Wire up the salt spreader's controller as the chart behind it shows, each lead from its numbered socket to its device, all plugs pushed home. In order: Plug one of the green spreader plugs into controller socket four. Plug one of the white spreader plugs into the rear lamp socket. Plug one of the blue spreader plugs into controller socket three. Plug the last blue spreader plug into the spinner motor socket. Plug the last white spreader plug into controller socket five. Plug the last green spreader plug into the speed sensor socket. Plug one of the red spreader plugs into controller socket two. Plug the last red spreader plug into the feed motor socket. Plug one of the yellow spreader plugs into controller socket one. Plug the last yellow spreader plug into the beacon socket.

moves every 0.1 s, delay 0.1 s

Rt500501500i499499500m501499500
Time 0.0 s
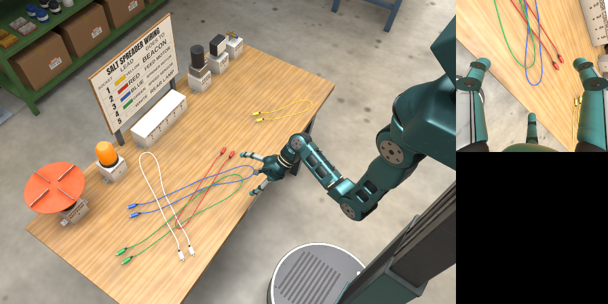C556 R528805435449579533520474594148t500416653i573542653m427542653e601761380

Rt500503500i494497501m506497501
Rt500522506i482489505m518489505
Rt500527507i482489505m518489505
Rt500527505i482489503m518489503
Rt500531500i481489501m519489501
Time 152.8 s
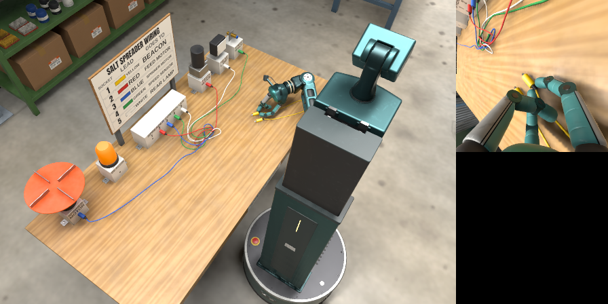C556 R536827529433569474564572526023t500530606i513507652m487507652e594806483

Ri502501501m498501502
Ri503502501m497502503
Ri493496499m509495499
Rt500500499i485491491m514492492
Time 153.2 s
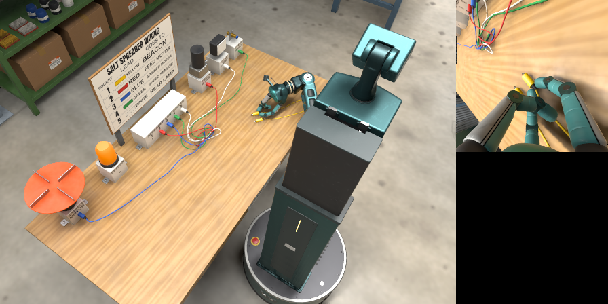C556 R536827528433569474564572526022t500530607i513507652m488507652e594806483

Ri487492492m512493493
Rt500500501i490495493m509495494
Rt500500501i491496495m509496495
Ri491496495m508496495
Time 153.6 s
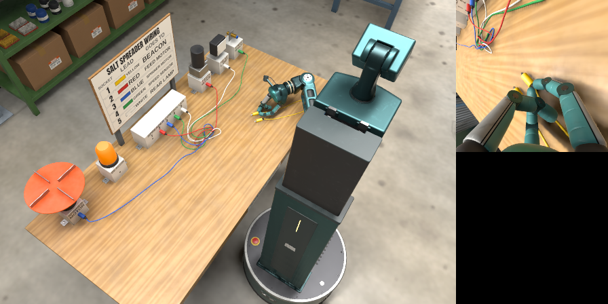C556 R536828528433569474564572526017t500530607i509505651m491505651e594807483

Rt500499497i491496495
hold
hold
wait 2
R500496499
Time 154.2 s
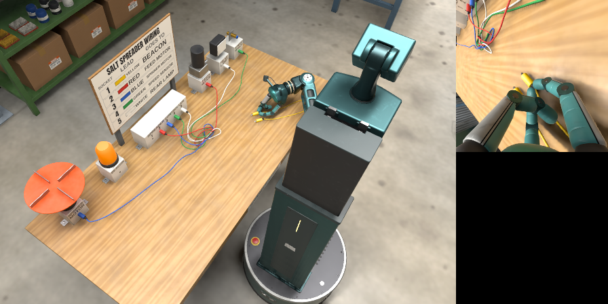C556 R536828529433569474564572526017t500529604i509505651m491505651e594807483

R500491499500500499500
R497487498503500500500t500501502
R494487496507500502500t500501503
R490489492509503505500t500500502
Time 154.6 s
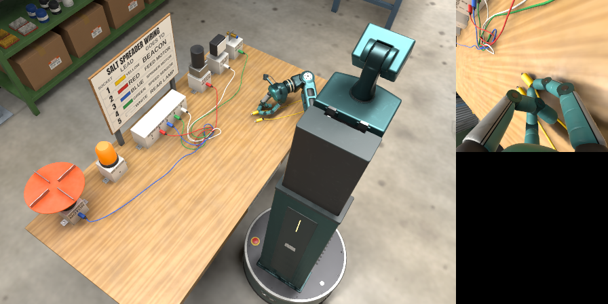C556 R536824528433570476565571528017t500529605i509505651m491505651e594807482

R486491489509507508500t500499498
R481492485507510511500
R477493482505511512500
R473495479502512513500
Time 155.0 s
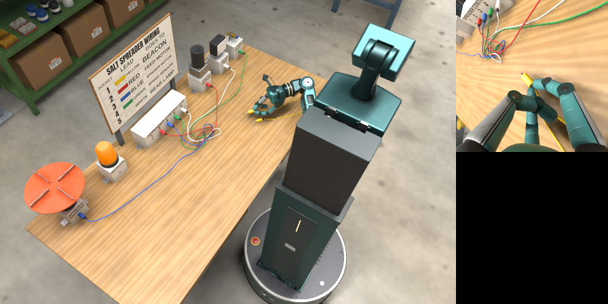C556 R530820524425565490560574531017t500529604i509505651m491505651e594812472

R469496478500512514500
R464497475497511514500
R461497472496511513500
R459498471495510511500
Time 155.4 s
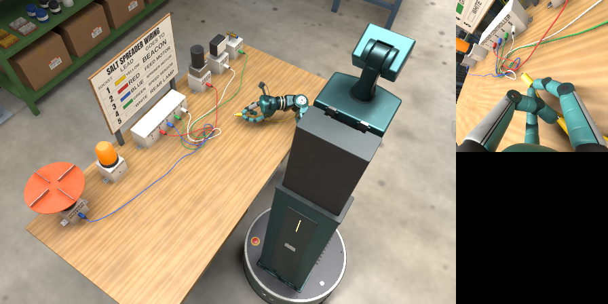C556 R516818515413550504549584521017t500529604i509505651m491505651e594818455

R457498471494509510500
R457499471494509508500
R456500471494508506500
R456500471494507504500
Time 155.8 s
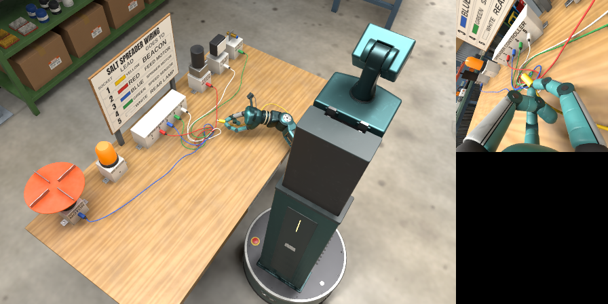C556 R497817503408538514539592508017t500528604i509505651m491505651e595820443

R455500472494507502500
R454500472494508500500
R454500473494508499500
R454501473494509497500
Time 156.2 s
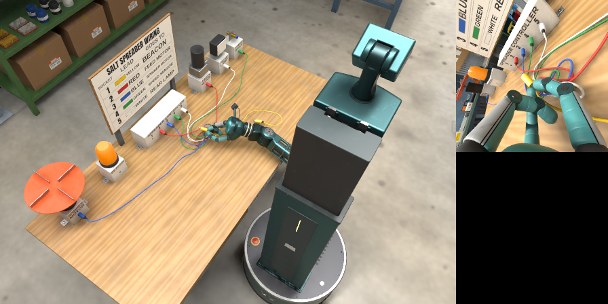C556 R475817490410537522537593494017t500529604i509505651m491505651e589819443

R453500474494510495500
R453500475494511493500
R453501477493512491500
R457503481493512489500
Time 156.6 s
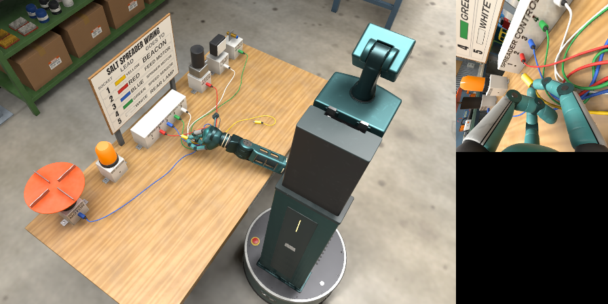C556 R455817480417547531542588479017t500528604i509505651m491505651e571815443

R462503486494511488500
R469503491495510487500
R475502495497509488500
R481502499498507490500
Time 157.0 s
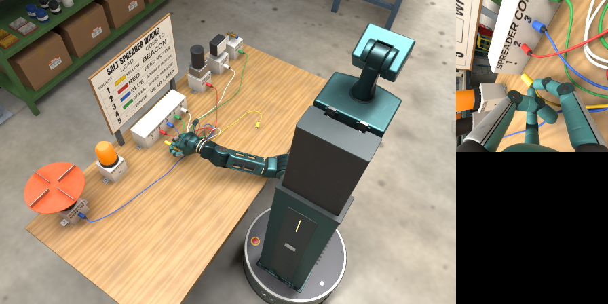C556 R440819475433563539552578464017t500529604i509505651m491505651e552805441

R486502503498505492500
R492501502
hold
hold
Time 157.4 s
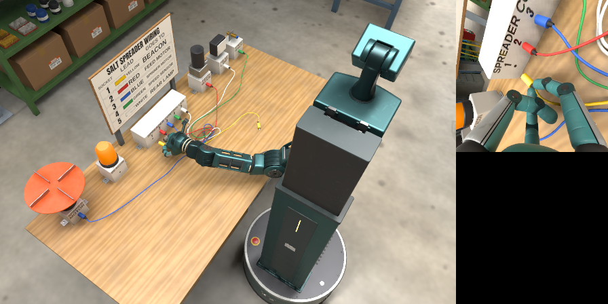C556 R435820475442570542557572460017t500529604i509505651m491505651e545800441

hold
R495500504500500499500
R490500508
R489500509
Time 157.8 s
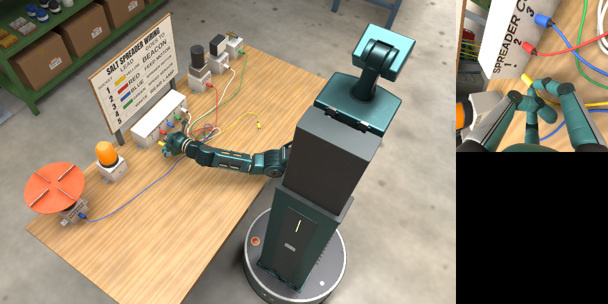C556 R435820476442570542557572460017t500528604i509505651m491505651e544800441

R492500506
R494499504
R495499503
R496500503
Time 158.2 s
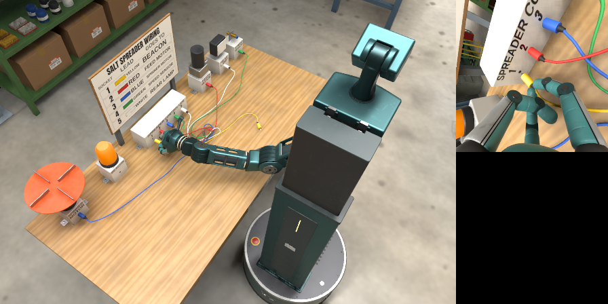C556 R431820479442570542557571460017t500529604i509505651m491505651e540796442

R496500503
R495499503
R495499503
R494499504
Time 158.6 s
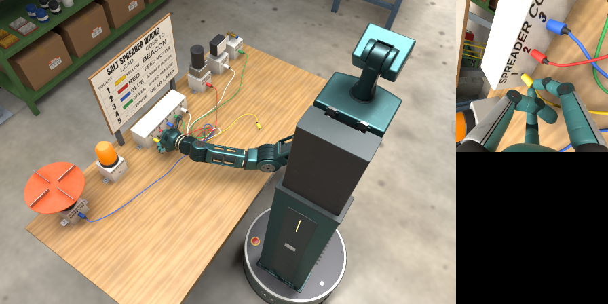C556 R429820480442570542557571460017t500528604i509505651m491505651e538794443

R492499505
R491499506
R492499507t500500499
R493499507
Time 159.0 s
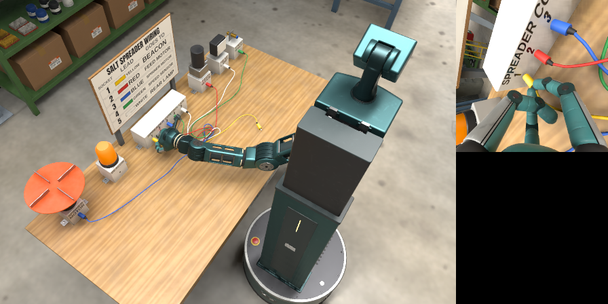C556 R428820480442570541558571460017t500529604i510506650m491505650e536792443

Rt500500501
R498499503
R501499501t500501502
R502500500t500501502
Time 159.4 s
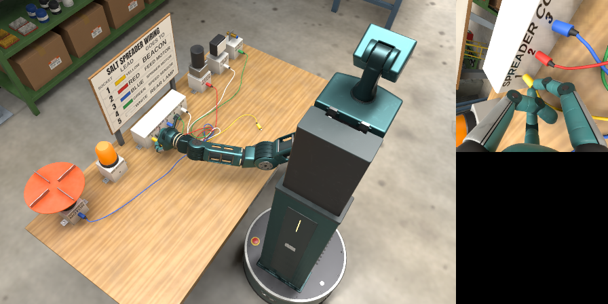C556 R427820481442570541558571460017t500529604i510506650m491505650e536792444

R503500499
hold
hold
hold
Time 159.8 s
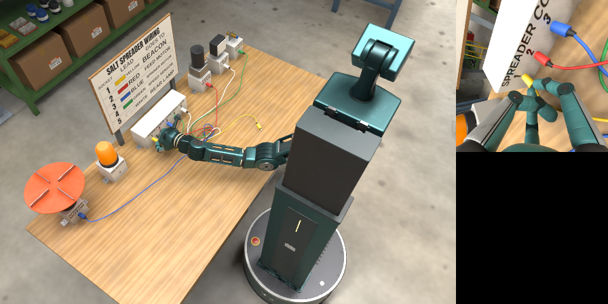C556 R428820481442570541557571460018t500530606i509505650m491505651e537793443

Rt500499498i508505500m492505500
Ri508504499m492504499
Rt500500499m492504499
Ri503502501m497502501
Rt500500501i499500502m501500502
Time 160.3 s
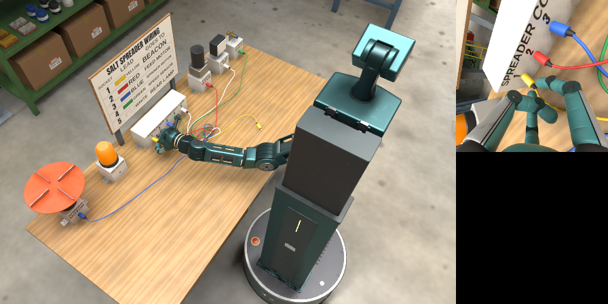C556 R428820481442570542557571460028t500529604i516509649m484510650e537793443

Rt500500502i498499502m503498502
hold
Ri498499501m502499501
hold
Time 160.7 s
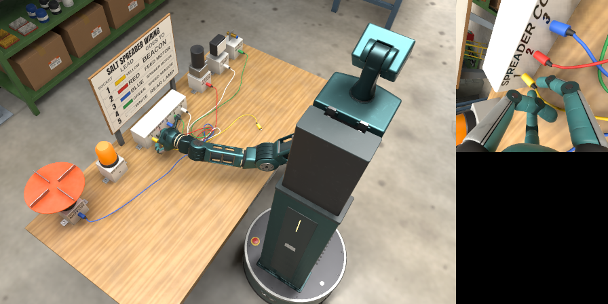C556 R428820481442570542557571460026t500529606i515509652m485508652e537793443

hold
R501495499
R503489498
R507482495
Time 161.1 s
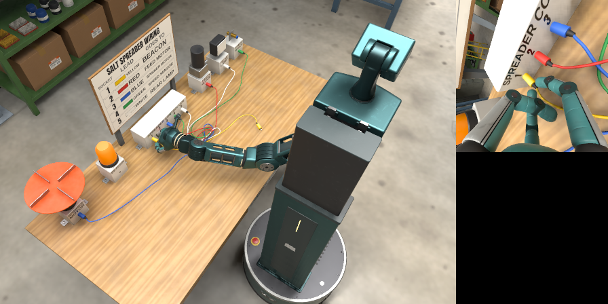C556 R429818480442570542557571460025t500529607i514508652m486508653e538794443

R511478493
R514479496500500503500
R516481501502501506500
R518482506513500504500
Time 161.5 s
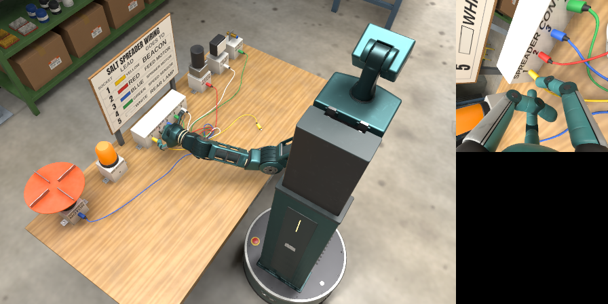C556 R434809479439567542554574460025t500529606i514508652m486508653e543798442

R519481508524498499500
R520480510531499495500
R520480511533500494500
R521481512533501492500
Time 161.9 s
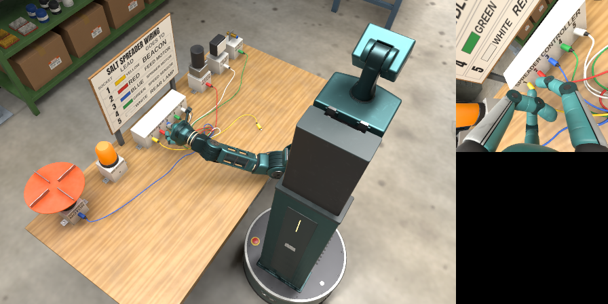C556 R443800483441547565559581494025t500529607i514508652m486508653e550804441

R521482513532503491500
R520483514532504491500
R520485514531505490500
R520487515531506489500
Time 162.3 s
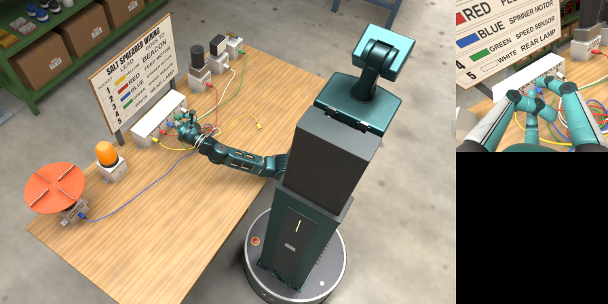C556 R452791489450519585570566526025t500529606i514508652m486508653e557809441

R520488515531506488500
R520489515530507487500
R519489515530507487500
R519490516530508486500
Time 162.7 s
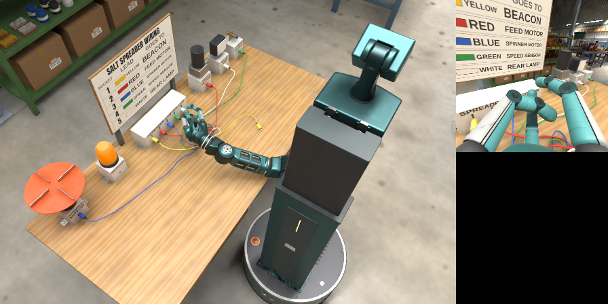C556 R460786495459492591582539541025t500529607i514508652m486508653e561811442

R519492516529509486500
R519493515528509486500
R519494516528510485500
R519494516527510485500
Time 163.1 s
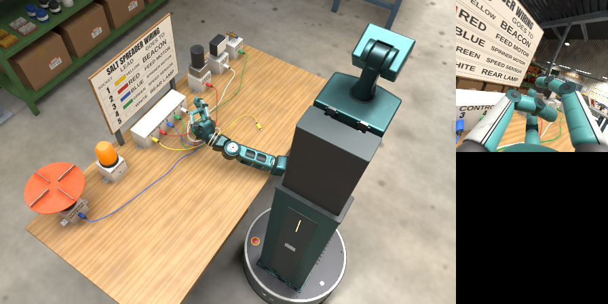C556 R469781503466457584593497536025t500529607i514508652m486508653e569814445

R519495516527510484500
R520495516527511484500
R520496517526512484500
R520497517526512483500
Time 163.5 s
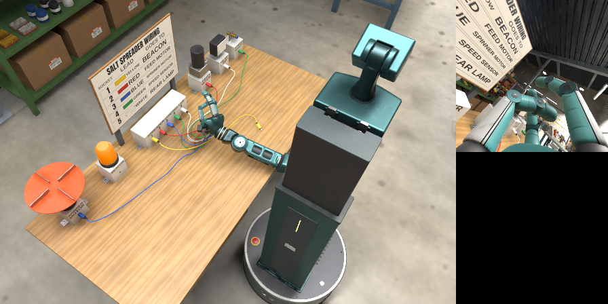C556 R478779509465435568592463513025t500529606i514508652m486508653e575816447

R520498517526512482500
R520498517525512482500
R520498517524513482500
R520499517524513482500
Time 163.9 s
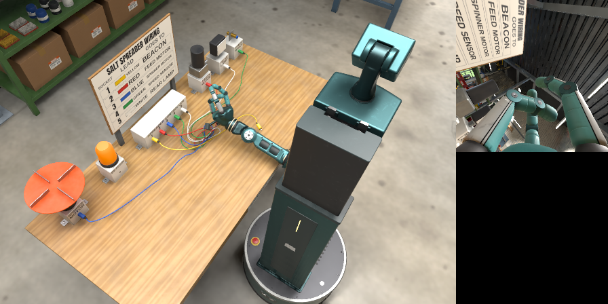C556 R485777515457425550580443483025t500529607i514508652m486508653e580817449

R520500516524513481500
R520501516523513480500
R520501517523513480500
R520502517522513480500
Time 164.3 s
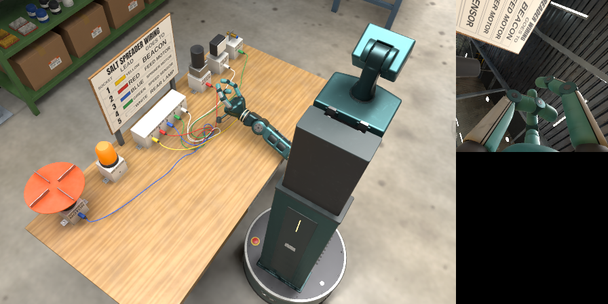C556 R494777522440426530551435443025t500529606i514508652m486508653e586818450

R520503517522514480500
R520503516521514479500
R520503516521513478500
R520504516520513478500
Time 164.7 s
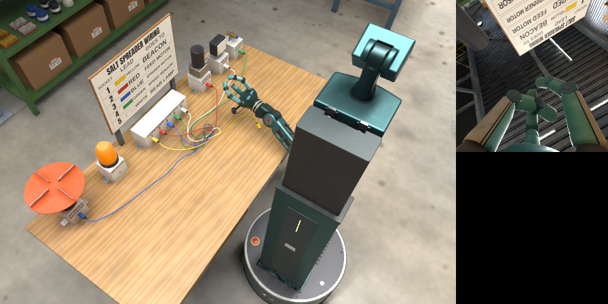C556 R502779529423440522517447417024t500529607i514508652m486508653e589818450

R520505515520513477500
R520506515519513476500
R519506515518513476500
R519506515517513475500
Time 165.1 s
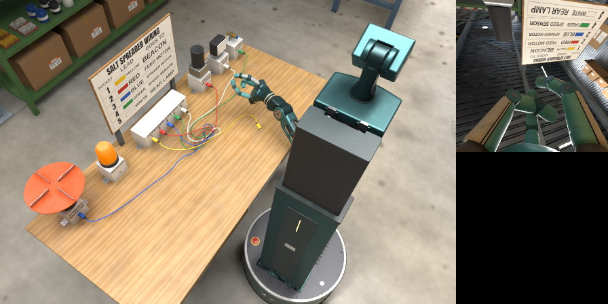C556 R509782534411461524488469406025t500529606i514508652m486508653e591819450

R519507515516513474500
R519508515516512474500
R519509515515512473500
R519510515514512472500
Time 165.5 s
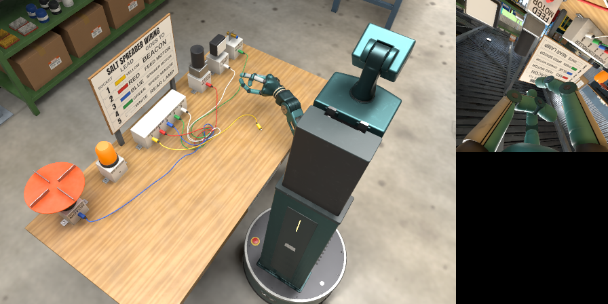C556 R518786541407491535465502406025t500529607i514508652m486508653e593819451

R519511515513511472500
R518513515511511471500
R517514515510511470500
R517515514509510470500
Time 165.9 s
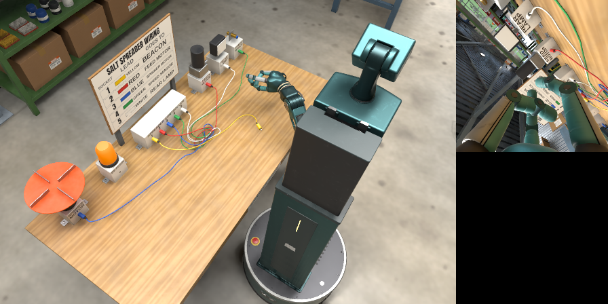C556 R527793549419527553459540418025t500529607i514508652m486508653e592818453

R517516514508509469500
R516516514506509469500
R515517514505509468500
R514519514503508468500
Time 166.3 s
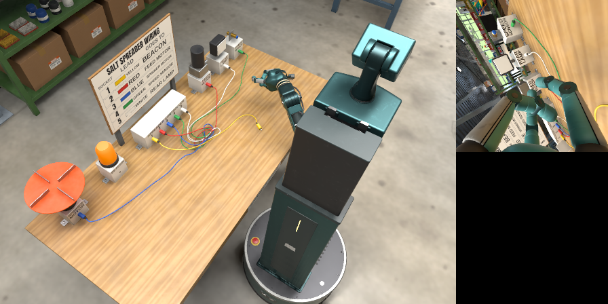C556 R535801555447553566473564428025t500529606i514508652m486508653e589817456

R513518513502507468500
R511517510501506469500
R508515508500505472500
R505512506499504478500
